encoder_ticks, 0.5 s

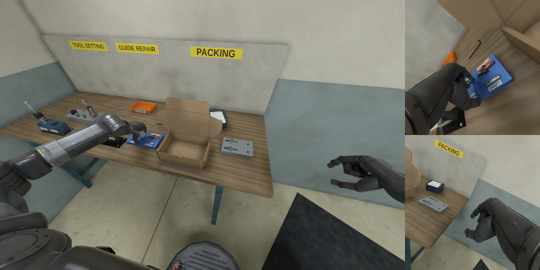R joints -21 59 35 138 67 -54 28, 382 -305 202, 36 34 -87, 91 8 41, 19, tips 15 23 125, 15 70 126, 6 44 74, -10 40 66, -21 39 60. L joints 41 72 -48 96 47 -51 27, 510 475 44, 7 21 -98, -100 0 -7, 33, tips 15 -14 124, 15 -80 125, 7 -44 74, -10 -40 66, -21 -39 60. Torso joints 314. Base. Head 14 42. Camera 84 21 560, 70 18 -69, 24 -97 -1
1809,2725,2448,3616,2807,1437,2369,19,15,23,125,15,70,126,6,44,74,-10,40,66,-21,39,60,2518,2865,1499,3139,2579,1467,2356,33,15,-14,124,15,-80,125,7,-44,74,-10,-40,66,-21,-39,60,314,0,0,2048,2206,2527

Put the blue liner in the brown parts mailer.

1809,2725,2448,3616,2807,1437,2369,19,15,23,125,15,71,126,6,44,75,-10,40,65,-21,40,60,2513,2861,1497,3135,2572,1473,2359,32,15,-17,124,15,-78,125,7,-44,75,-10,-40,66,-21,-39,60,314,0,0,2048,2207,2527
